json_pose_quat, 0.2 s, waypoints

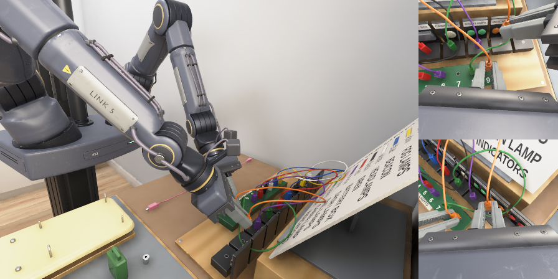R 665 -72 87, 58 40 -71, 56 -83 0, 11. L 614 -10 66, 64 -31 -71, -43 -90 0, 11. Base. Camera 760 -419 382, -45 83 -34, 86 50 7
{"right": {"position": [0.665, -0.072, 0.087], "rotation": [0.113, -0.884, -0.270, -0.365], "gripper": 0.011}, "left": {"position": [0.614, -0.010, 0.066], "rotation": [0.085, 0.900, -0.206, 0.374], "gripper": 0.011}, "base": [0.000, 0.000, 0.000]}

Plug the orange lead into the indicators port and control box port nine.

{"right": {"position": [0.669, -0.069, 0.084], "gripper": 0.000}, "left": {"gripper": 0.000}}
